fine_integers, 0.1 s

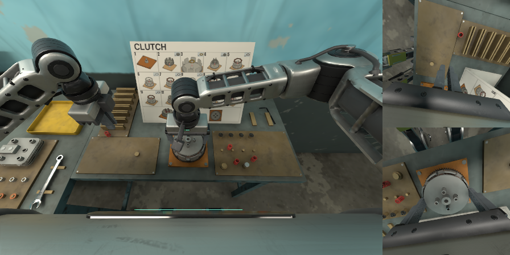R 332 10 66, 0 -1 -100, 1 100 -1, 102. L 356 249 133, 1 0 -100, 100 -1 1, 8. Base. Head 0 57. Camera 110 0 494, 54 0 -84, 0 -100 0
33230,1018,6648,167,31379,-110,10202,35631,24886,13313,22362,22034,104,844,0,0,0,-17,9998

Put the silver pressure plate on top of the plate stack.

33234,1014,6248,139,31421,-65,9201,35614,24895,13315,22360,22032,104,922,-5,2,4,-2,9977
